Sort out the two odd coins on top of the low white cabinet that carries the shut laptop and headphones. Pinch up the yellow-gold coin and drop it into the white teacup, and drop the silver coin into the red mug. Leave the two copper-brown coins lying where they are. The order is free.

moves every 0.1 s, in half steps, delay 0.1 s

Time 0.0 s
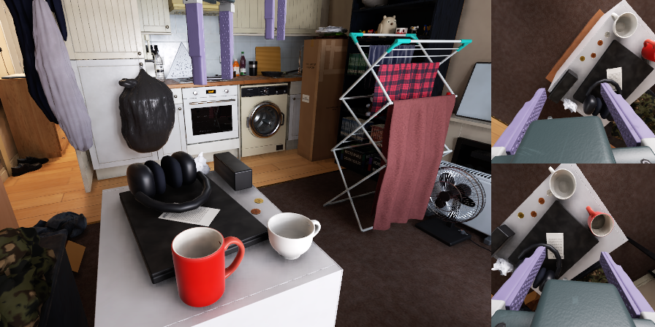C522 R488511362500600500464500407080e433455353 L516494420500600500464500407080e537440471

hold
R500504500 L500504500
R500516500e500516500 L500516500e500516500
R500532500e500532500 L500532500e500532500
R500546500e500544500 L500546500e500544500
R500554500e499548502 L500554500e499550502
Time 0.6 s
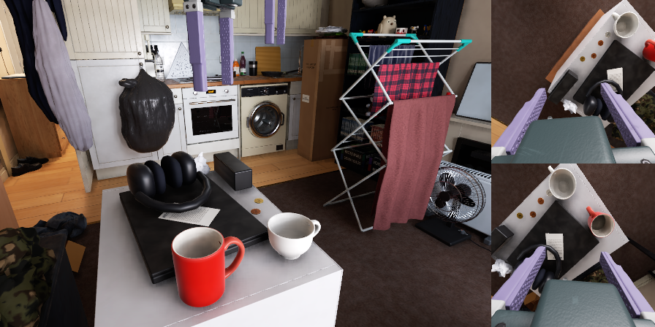C522 R488514362500600500464500407080e433458353 L516498420500600500464500407080e537443471

R500554500e499548502 L500554500e499552502
R499548502e499546502 L500548500e500548500
R500544500e500544500 L500544500e500544500
R500544500e500544500 L500544500e500544500
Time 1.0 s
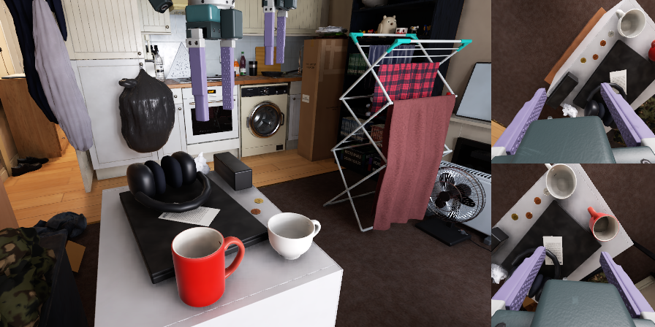C522 R488524362500600500464500407080e433467353 L516508420500600500464500407080e536453472

R500544500e500544500 L500542500e500544500
R500542500e500544500 L500542500e500544500
R500544500e500544500 L500544500e500544500
R500542500e500544500 L500544500e500544500
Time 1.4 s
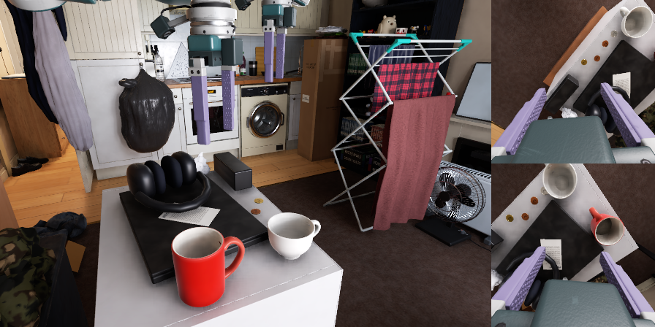C522 R488532362500600500464500407080e433476353 L516516420500600500464500407080e536461472

R500536500e501542498 L500536500e503538499
R500520500e502530496 L500520500e503526499
hold
hold
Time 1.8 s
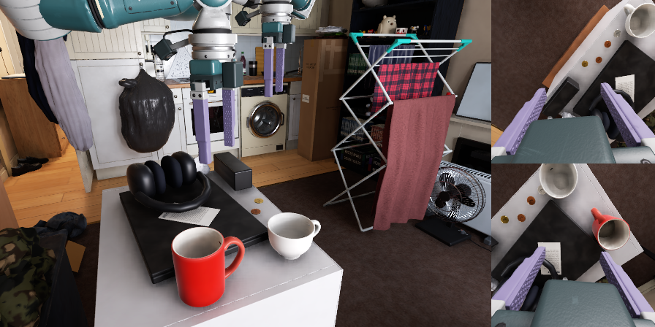C522 R488540362500600500464500407080e433484353 L516524420500600500464500407080e537469471

hold
hold
hold
R510508525500500500460 L506500519
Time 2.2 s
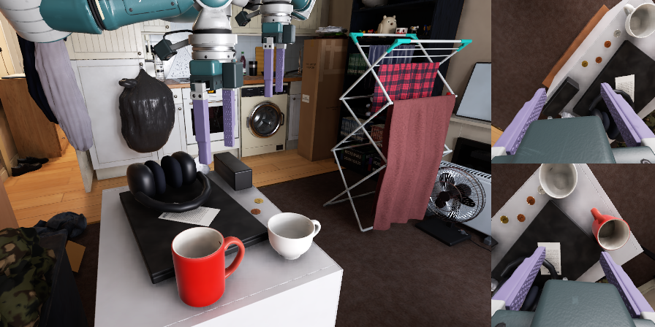C522 R488540362500600500464500407080e433484353 L516524420500600500464500407080e537469471

R520516550500500500460 L514500536
R530524579500500500460 L519500547
R534530590500500500460 L517502546
R539538599500500500463 L518502549
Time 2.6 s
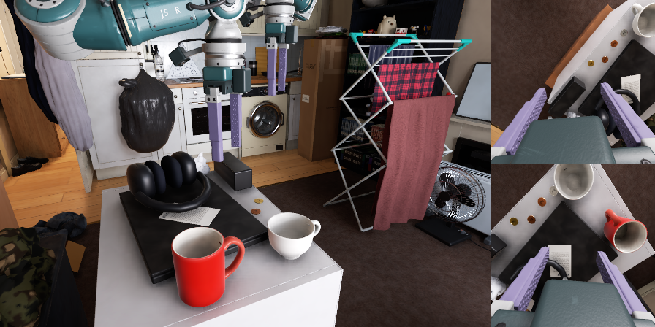C522 R492543373500600500464499407065e438490356 L519524427500600500464500407080e538469477

R539544599 L519500547
R538550596 L517500546
R534556590 L517500546
R532564585 L517500546
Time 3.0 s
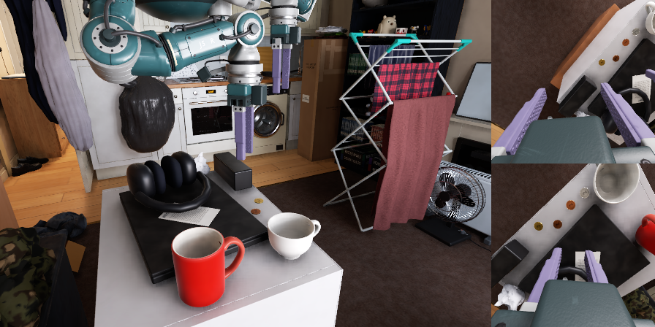C522 R500553392499600499464499407032e449499369 L522524436500600500464500407080e540469487

R531572578 L518500545
R527582569 L517502546
R521590557 L519502547
R514590540 L519500547
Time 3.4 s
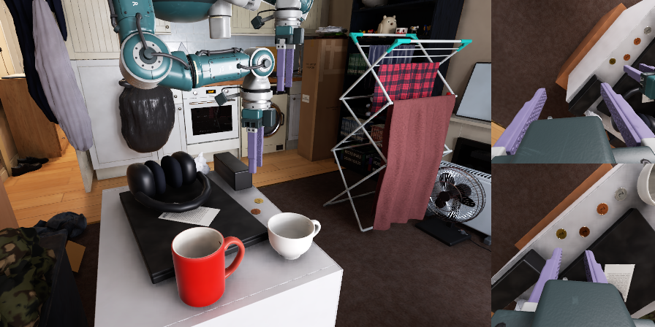C522 R505568407499600499464499407032e456504381 L526524446500600500464500407080e540468498

R510584525 L517500546
R505568513 L517500546
R502548505 L517500544
R500526500 L511500528
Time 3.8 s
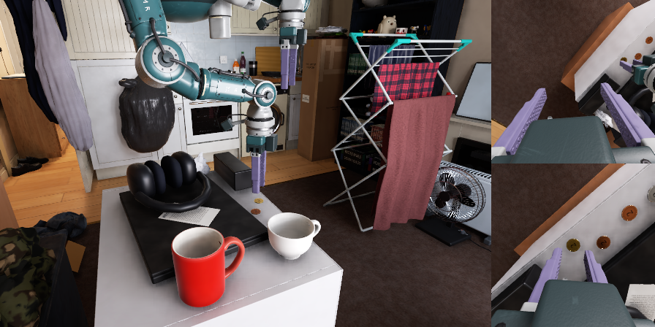C522 R507583412499600499464499407032e460505389 L530524455500600500464500407080e538466509

hold
R501500498501500498500
hold
hold
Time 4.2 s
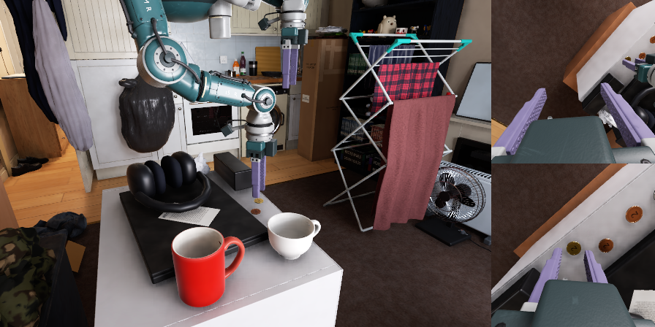C522 R507585412500600500464500407032e461505390 L531524457500600500464500407080e537465513

R498512499
R499522497
R499526497
R501520498
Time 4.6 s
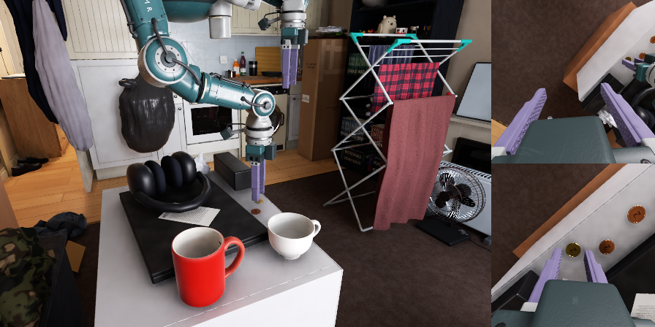C522 R507588412500600500464500407032e461505391 L531524457500600500464500407080e537465512

R500514500
R502510501
R500506500
hold
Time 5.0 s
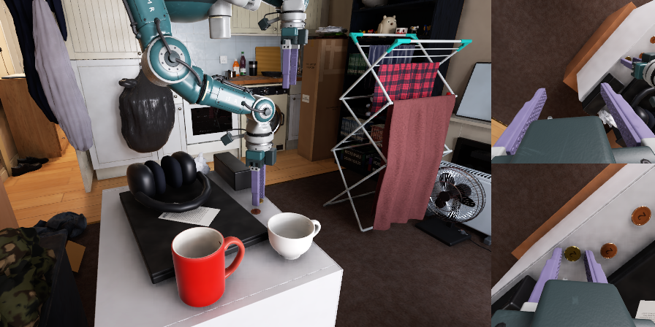C522 R507591412500600500464500407032e462505392 L531524457500600500464500407080e537465512

hold
R500502500500500500488
hold
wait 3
R497502501500500500495
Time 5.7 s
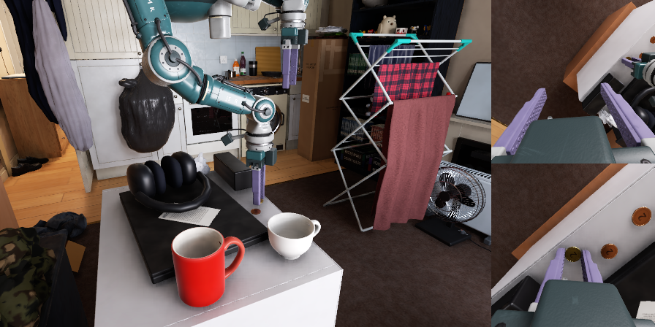C522 R507591412500600500464500407023e463505392 L531524457500600500464500407080e537465512

R498500499
R498496499
R500494500
hold
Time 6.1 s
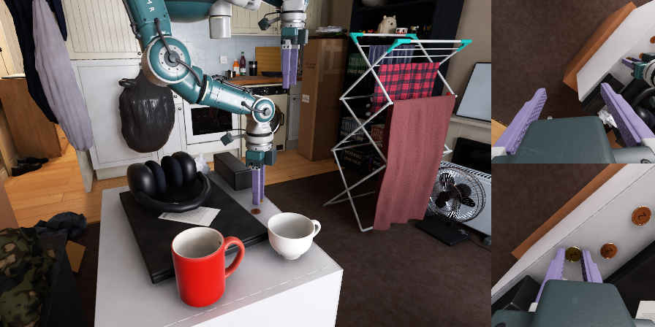C522 R507591412500600500464500407023e462505392 L531524457500600500464500407080e537465512

hold
hold
R500486500500506500500
R500468496500510500500
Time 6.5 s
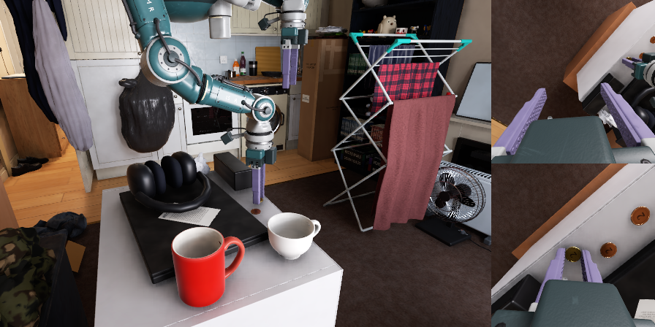C522 R507590412500600500464500407023e462505392 L531524457500600500464500407080e537465512

R504446482500516500500
R509432464500520500500
R514430440499524502500
R521438417499524502500
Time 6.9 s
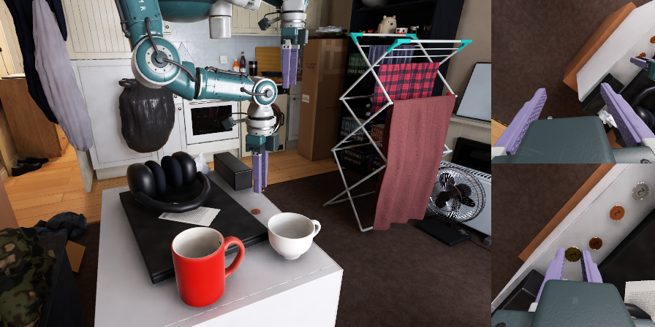C522 R508579407501600500453500412023e459505388 L531524457500600500464500407080e537465512

R527452400500524500500
R527466391500524500500
R528482387500524500500
R528492387500522500500
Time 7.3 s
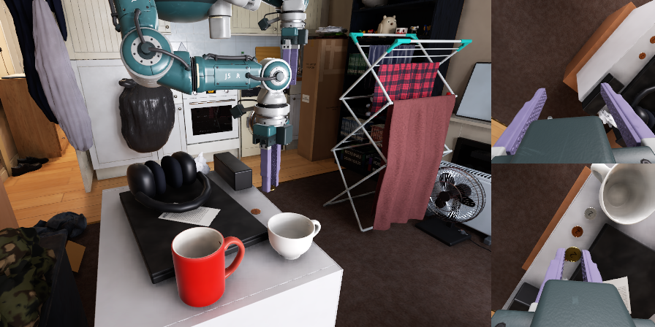C522 R513570387500600500439500421023e459503379 L531524457500600500464500407080e537465512

R527500395500522500500
R524506405498522499500
R520510423498522499500
R515510443498518499500
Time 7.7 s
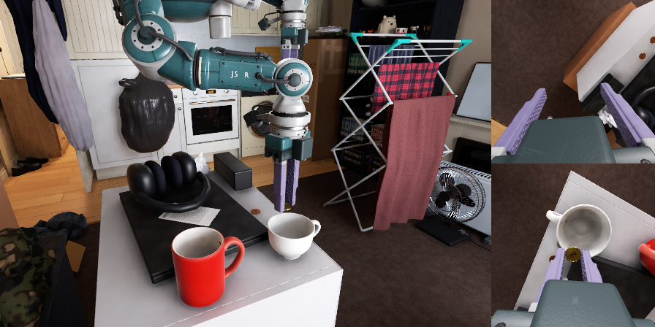C522 R518570367500600501428500431023e464499372 L531524457500600500464500407080e537465512

R509506469
R503502488498504499500
hold
hold
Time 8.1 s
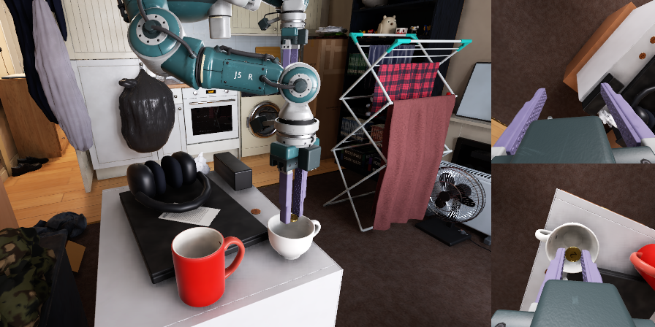C522 R520571361500600500423500436023e467497370 L531524457500600500464500407080e537465512

hold
R499522502
R498542504
R500548504
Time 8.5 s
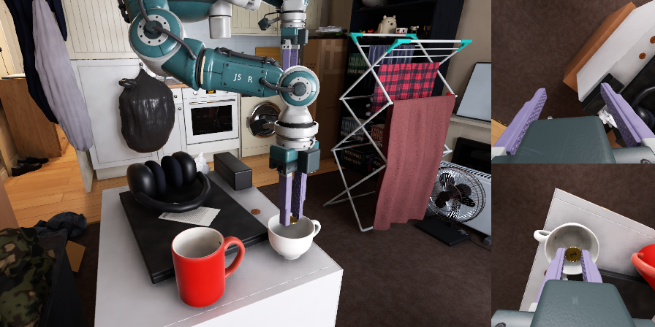C522 R520574361500600500423500436023e467497371 L531524457500600500464500407080e537465512

R502536501500500500510
R500520500500500500509
R500508500
hold
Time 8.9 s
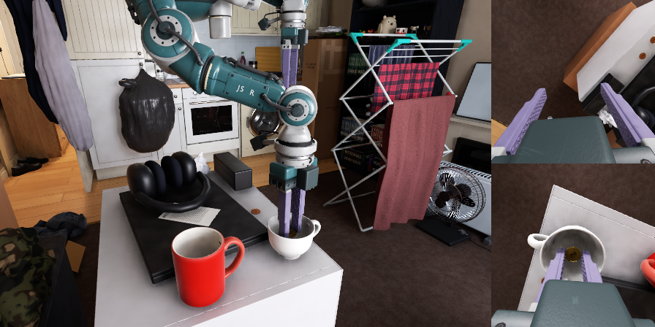C522 R520580362500600500423500436023e471497373 L531524457500600500464500407080e537465512

hold
hold
hold
hold
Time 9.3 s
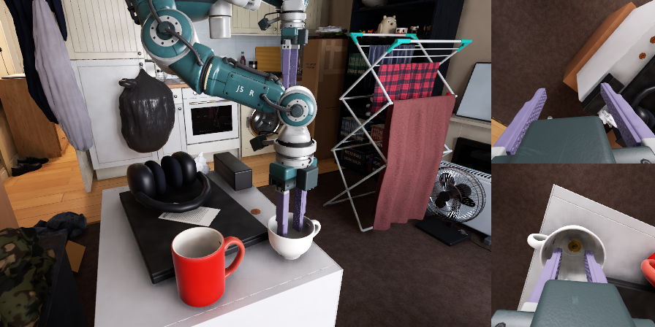C522 R520580362500600500423500436032e471497373 L531524457500600500464500407080e537465512

R502478501500510500500
R500456504500520500500
R499440515500526500500e471504486
R498442532500528500500
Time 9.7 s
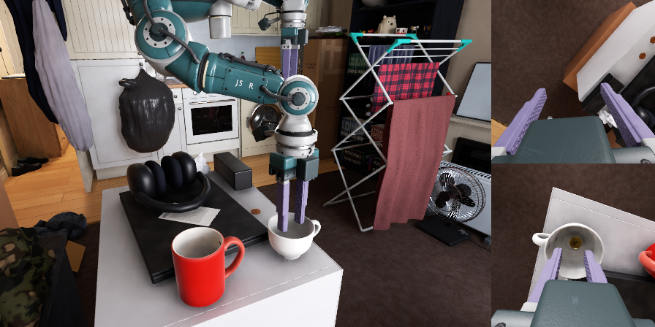C522 R520575363500600500418500443032e468497372 L531524457500600500464500407080e537465512

R498460555500528500500
R497486570502530501500
R497520570502530501500
R499548553502530501500
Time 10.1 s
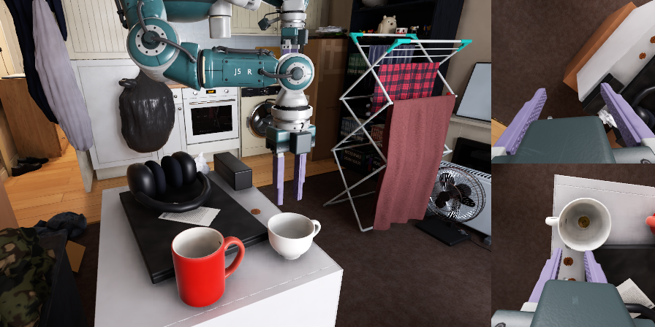C522 R520569373501600500408501460032e464500374 L531524457500600500464500407080e537465512

R498568528500528500500
R496574507500528500500
R495562493500520500500
R496544489500510500500
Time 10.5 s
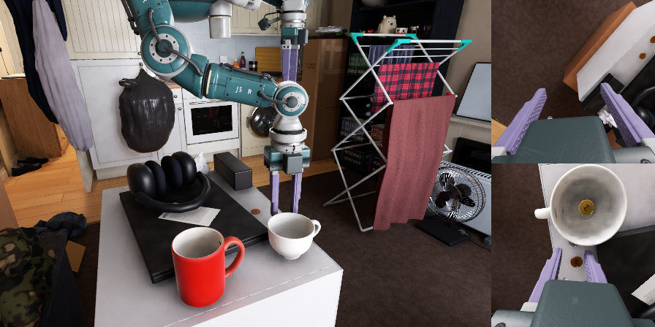C522 R519582378500600500402500479032e467501382 L531524457500600500464500407080e537465512

R498522490
hold
hold
hold
R500500500
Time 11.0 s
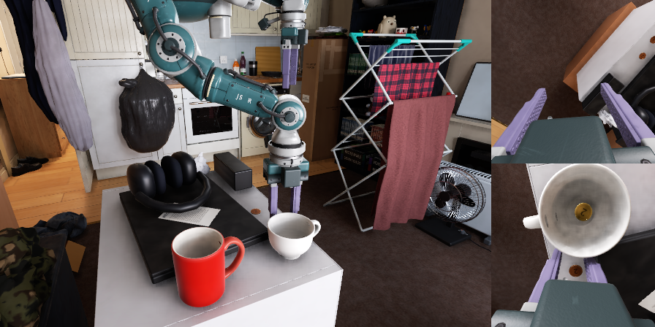C522 R518586377500600500402500481032e469501382 L531524457500600500464500407080e537465512

R502506501
R504514500
R505520498
R503520499
R500516500
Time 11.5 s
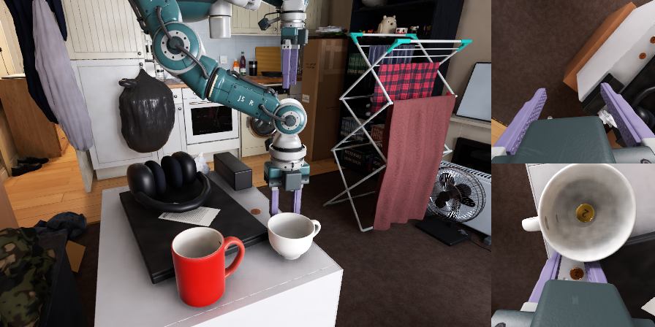C522 R519588377500600500402500481032e472500383 L531524457500600500464500407080e537465512

R500512500
R501508498
hold
hold
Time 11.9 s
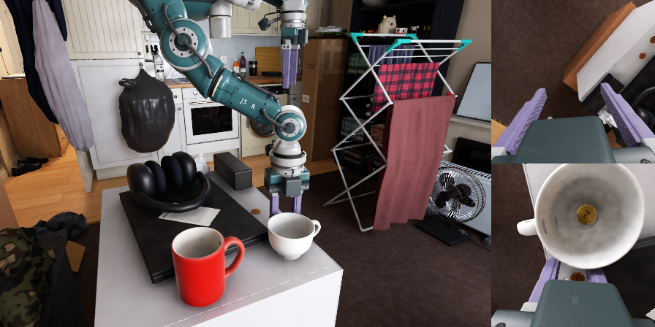C522 R519591376500600500402500481032e475499384 L531524457500600500464500407080e537465512

R499502502500500500488
hold
hold
hold
hold
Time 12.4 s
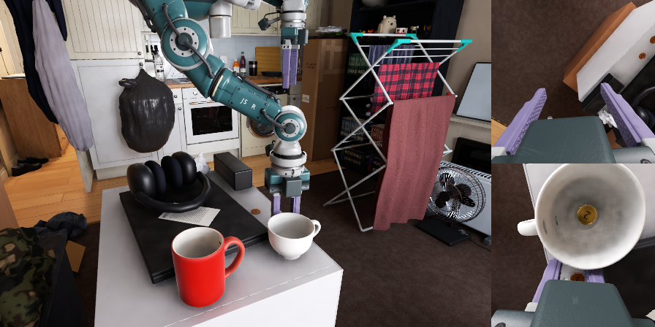C522 R519591376500600500402500481024e475499384 L531524457500600500464500407080e537465512

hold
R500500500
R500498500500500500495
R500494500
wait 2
